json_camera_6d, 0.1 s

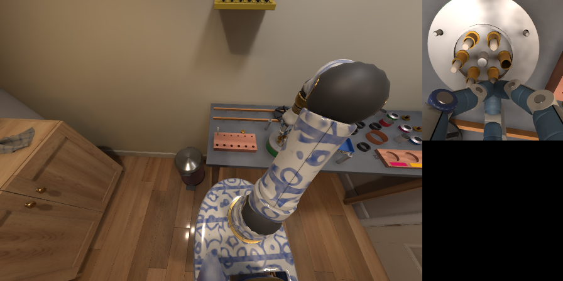R 363 -41 704, 1 56 83, -93 -29 20, 0, tips 0 -6 146, 6 4 147, -5 3 146. Base. Camera 671, 0 -56 -83
{"arm": {"position": [0.363, -0.041, 0.704], "rotation": [-0.356, 0.775, -0.522, -0.934, -0.291, 0.205], "gripper": 0.000, "thumb": [0.000, -0.006, 0.146], "index": [0.006, 0.004, 0.147], "middle": [-0.005, 0.003, 0.146]}, "base": [0.000, 0.000, 0.000]}

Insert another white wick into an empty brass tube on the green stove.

{"arm": {"position": [0.362, -0.042, 0.703], "rotation": [-0.356, 0.773, -0.525, -0.934, -0.292, 0.204], "gripper": 0.000, "thumb": [0.000, -0.007, 0.146], "index": [0.007, 0.004, 0.147], "middle": [-0.006, 0.004, 0.147]}, "base": [0.000, 0.000, 0.000]}
